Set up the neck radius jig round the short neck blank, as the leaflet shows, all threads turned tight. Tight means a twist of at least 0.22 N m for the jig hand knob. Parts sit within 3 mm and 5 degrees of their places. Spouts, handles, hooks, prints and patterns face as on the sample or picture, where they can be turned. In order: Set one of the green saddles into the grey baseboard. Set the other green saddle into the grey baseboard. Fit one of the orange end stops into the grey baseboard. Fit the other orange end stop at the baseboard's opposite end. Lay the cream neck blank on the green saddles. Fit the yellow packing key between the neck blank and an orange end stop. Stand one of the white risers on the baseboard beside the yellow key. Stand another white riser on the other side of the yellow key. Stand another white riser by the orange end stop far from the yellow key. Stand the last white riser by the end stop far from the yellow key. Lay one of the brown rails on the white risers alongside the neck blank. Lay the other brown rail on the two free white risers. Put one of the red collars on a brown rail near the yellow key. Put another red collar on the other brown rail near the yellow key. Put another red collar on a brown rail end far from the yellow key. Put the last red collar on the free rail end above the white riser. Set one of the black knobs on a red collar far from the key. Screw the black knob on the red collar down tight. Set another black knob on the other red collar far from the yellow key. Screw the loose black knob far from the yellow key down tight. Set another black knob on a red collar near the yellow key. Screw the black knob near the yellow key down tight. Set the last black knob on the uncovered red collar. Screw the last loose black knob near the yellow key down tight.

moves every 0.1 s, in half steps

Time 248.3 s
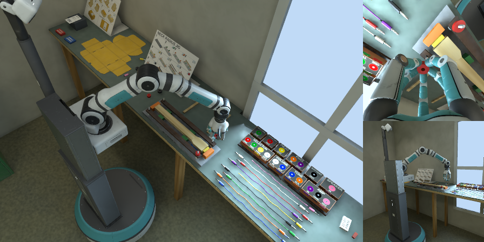C550 R560822490500600500450500586020t500480645i518494645m510514645r489514645l482494645e471711485

B500518500
B499513500
B499508500
hold
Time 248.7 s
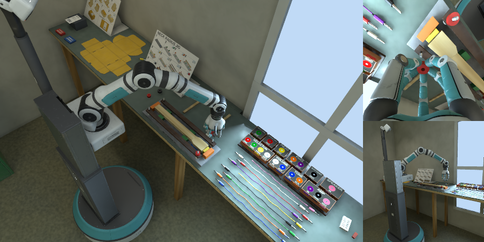C550 R556822494500600500450500586020t500480645i518494645m510514645r489514645l482494645e467711490

hold
hold
hold
hold
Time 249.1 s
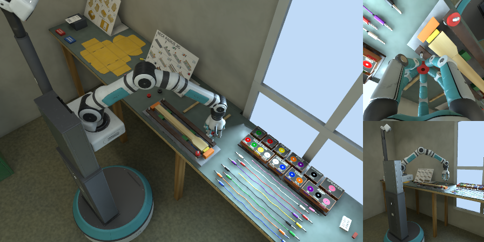C550 R557822493500600501450499586020t500480645i518494645m510514645r489514645l482494645e467711489

R501508496
R506520491
R504522491
R501518496
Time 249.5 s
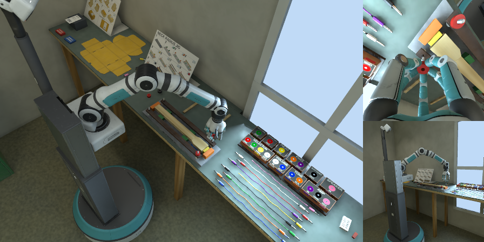C550 R558826492500600501450499586020t500480645i518494645m510514645r489514645l482494645e469714489

R498516500
R496514501498502498500i484502492r508490494
R496506501
R498500500
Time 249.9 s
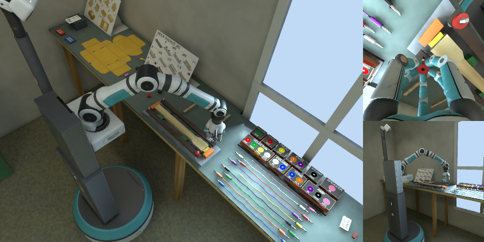C550 R558829492500600500451501587020t500480645i518494645m510514645r489514645l482494645e470715489

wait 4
Ri485502492r508491494
hold
hold
R496502501
R496508503
R496512503
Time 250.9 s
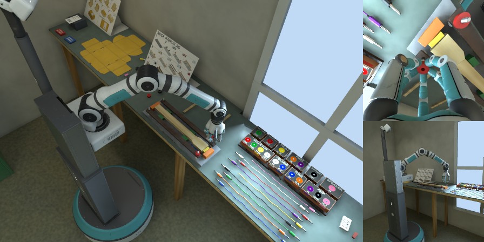C550 R558830492500600500451501587020t500480645i518494645m510514645r489514645l482494645e470716489

R496512501
R496510501
R496510501
hold
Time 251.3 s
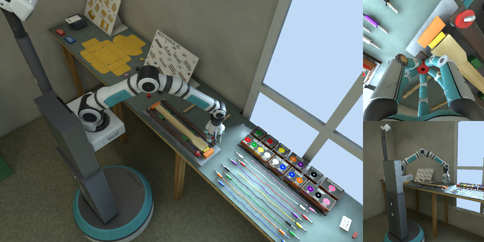C550 R558833492500600500451500587020t500480645i518494645m510514645r489514645l482494645e471717489

hold
hold
R498514498
R498528498
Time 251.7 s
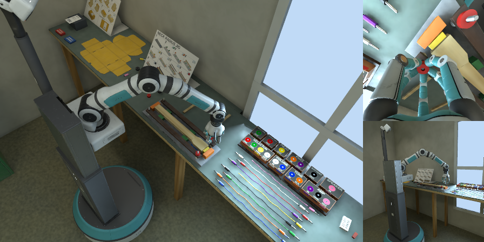C550 R558836492500600500451500587020t500480645i518494645m510514645r489514645l482494645e471718489

R498530500
R498522500
R498510500
hold
hold
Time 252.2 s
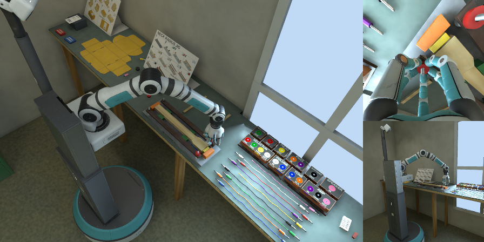C550 R558840492500600500451501587020t500480645i518494645m510514645r489514645l482494645e473720490

Rt500504498i492501496m496495497r504495497l508501496
Rt500500501i499500500m500499500r500499500l501500500
Rt500499500i501500500m500501500r500501500l499500500
Rm500501500r500501500
Rt500499499i501500499r500501499l499500499
Rm500501500r499501500
Rt500495500i504498500m503504500r497504500l496498500
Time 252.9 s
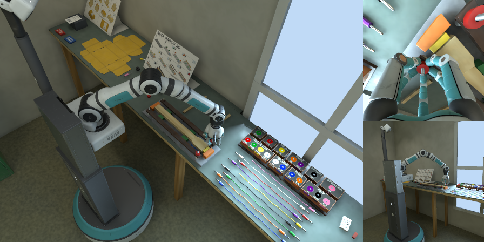C550 R558840492500600499451501587025t500478645i521493645m512515645r488516645l480493645e473720490

Ri504498500r497504500l496498500
Rt500497500r498503500
Rt500501500i501500500
R498488500t500501500
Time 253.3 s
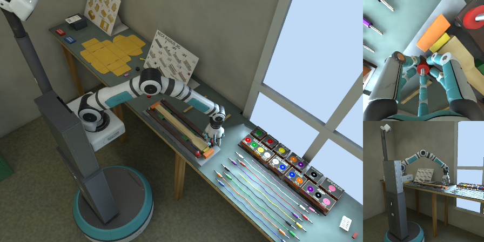C550 R558840492500600500451500587032t500475645i524492645m514519645r486519645l476492645e473720490

R498468500
R493442505t500499501i501500501m501502501r499502501l499500501
R486422513t500498501i502499501m502503501r498503501l498500501
R470426534500502500500t500498501
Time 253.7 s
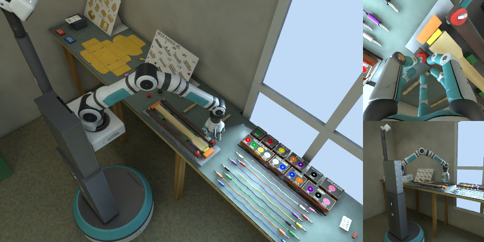C550 R556827495501600500451501587036t500474646i525492646m515520646r485521646l475492646e469714490

R450450560500504500500
R437474579500506502500t500499500i501500500m501502500
R434488585500508502500t500499500
R434494585500508500500i501500500
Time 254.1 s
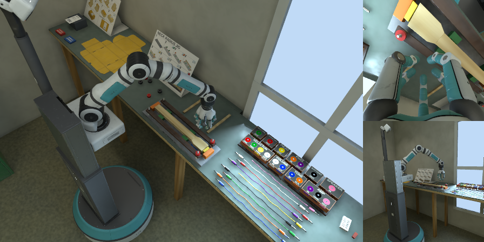C550 R543822512500600499455501589039t500473646i526492646m516522646r484522646l474492646e460704497

R432498584500508500500
R432498584502508500500
R432498584502510502500
R434498583500510502500
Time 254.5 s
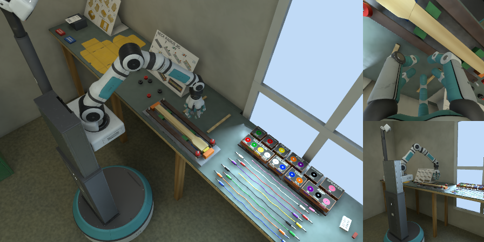C550 R528822531500600500462500592039t500472646i526491646m517523646r484522646l474492646e452698504

R434498583500510500500
R434500583502510500500
R434498583502510502500
R434498583500510502500
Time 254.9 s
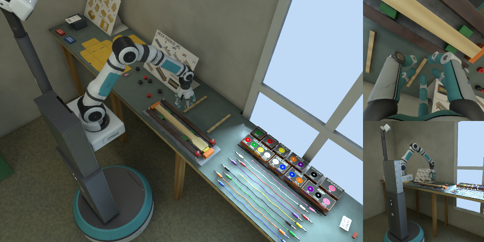C550 R514822551500600500469500595039t500472646i526491646m517523646r484522646l474492646e445696511

R434498583500510500500
R434498583502510500500
R434498583502512502500
R434500583500512502500
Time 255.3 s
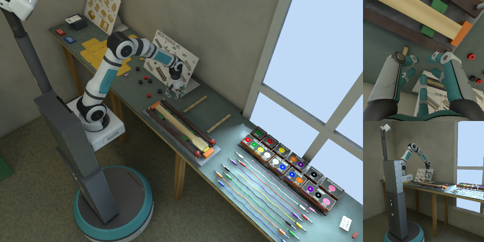C550 R499822570500600499478501597039t500472646i526491646m517523646r484522646l474492646e438695519

R436500583500510500500
R436498583502510500500
R435498581502510502500
R435498581502510502500
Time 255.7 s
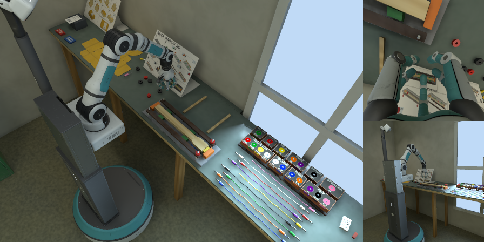C550 R485822589500600499485501599039t500472646i526491646m517523646r484522646l474492646e433696527

R433498581500510500500
R434498583500508500500
R436498583502508502500
R435498581502508502500
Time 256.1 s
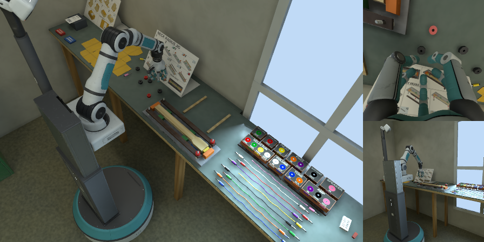C550 R470822608500600499492501600039t500472646i526491646m517523646r484522646l474492646e428699536

R435498581502508500500
R435500581502506500500
R435502581500506502500
R439514578
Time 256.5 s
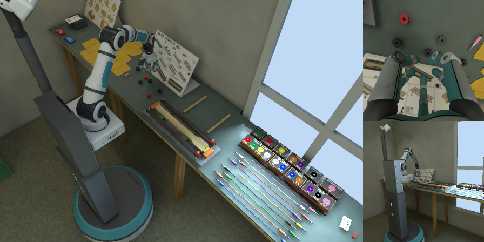C550 R456823627500600499497501600039t500472646i526491646m517523646r484522646l474492646e423705546

R442534574502502500500
R454556559
R468576538
R483574519
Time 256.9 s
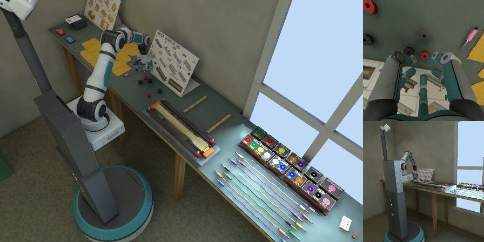C550 R447837639500600499498501600039t500472646i526491646m517523646r484522646l474492646e420717557

R495556505
R498534498
R499512496
hold
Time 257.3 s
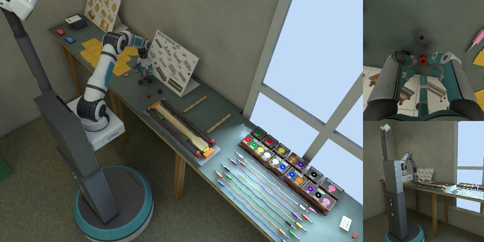C550 R447843640500600500498500600039t500472646i526491646m517523646r484522646l474492646e421722560

hold
hold
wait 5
R503498495
hold
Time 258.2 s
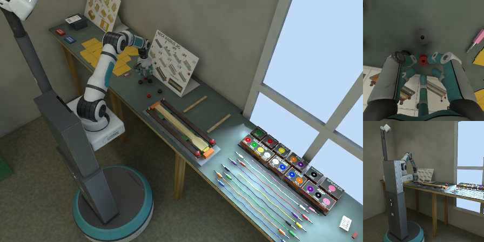C550 R447843639500600500498500600039t500472646i526491646m517523646r484522646l474492646e421722560

hold
hold
R499508496
R501522496
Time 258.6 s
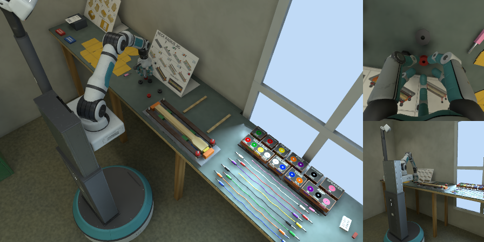C550 R447845639500600500498500600039t500472646i526491646m517523646r484522646l474492646e421722560

R504530497
R502530498
R499526496
R499520496
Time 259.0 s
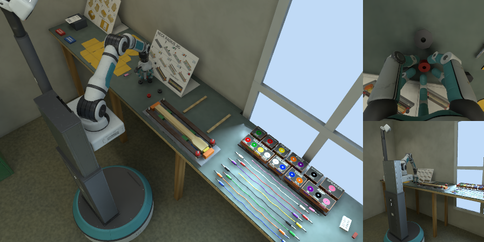C550 R447852639500600500498500600039t500472646i526491646m517523646r484522646l474492646e422726562

R499510496
hold
hold
R500498498
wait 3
Rt500503500i497501500m499498500r501498500l502501500
Rt500505500i496501500m498497500r502497500l503501500
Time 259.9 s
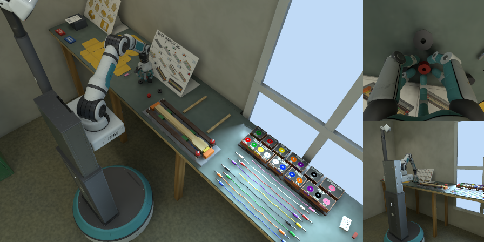C550 R447853639500600500498500600039t500473646i526491646m517523646r484522646l474492646e422727563

hold
Rt500505500i496501500m498497500r503497500l503501500
Ri496501500m498497500r503497500l503501500
Ri497501500m498497500l503501500
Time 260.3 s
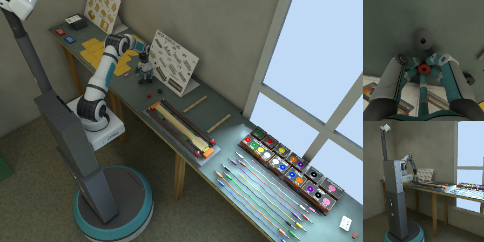C550 R447853639500600500498500600029t500479646i522493646m514519646r487519646l478493646e422727563

Rt500502499i498501499m499499499r501498499l501500499
Rt500507497i491503496m494493496r505492496l509503496
Rt500510495i487504493m492490494r507489494l512504494
Rt500508496i489504495m494491495r507491495l510503496
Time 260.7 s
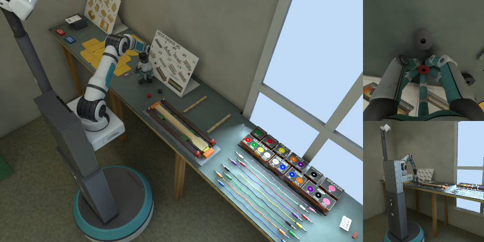C550 R447853639500600500498500600023t500481646i518494645m512517645r488515645l482494644e422727563

R501486496
R501468496i491503496m496492496r506493496l506502497
R501442496500504500500t500506497i492502496m496493497r505494496
R501416494500510500500m497493497l505502497
